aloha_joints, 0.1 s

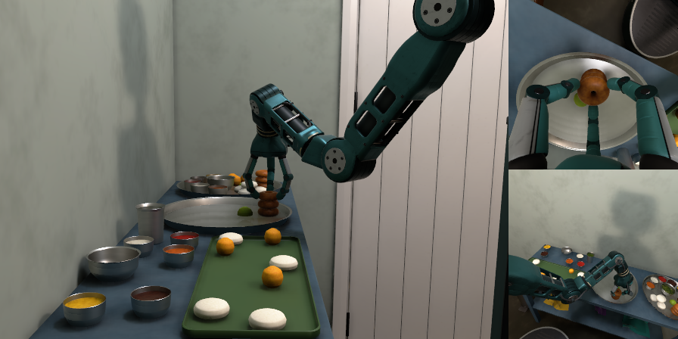R joints 42 31 92 -30 -95 -139, 407 -366 64, 0 0 -100, 5 100 0, 49, tips 0 -33 153, 29 17 153, -29 17 153. Torso joints 602. Base. Camera 343 953 323, 8 -99 -15, -100 -8 1
[0.728, 0.541, 1.606, -0.528, -1.651, -2.428, 0.33, 0.000, -0.033, 0.153, 0.029, 0.017, 0.153, -0.029, 0.017, 0.153, 0.602, 0.000, 0.000, 0.000]

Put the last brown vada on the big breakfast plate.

[0.728, 0.542, 1.609, -0.528, -1.656, -2.430, 0.36, 0.000, -0.035, 0.153, 0.031, 0.018, 0.153, -0.031, 0.018, 0.153, 0.602, 0.000, 0.000, 0.000]
